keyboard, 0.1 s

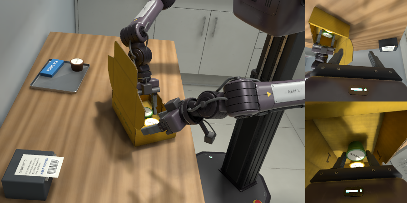R 46 746 962, 17 91 -37, 91 0 42, 62. L 65 606 738, -62 67 40, -54 0 -84, 80. Base. Camera 784, 6 58 81, 100 -10 0

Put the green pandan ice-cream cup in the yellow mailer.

R> z8
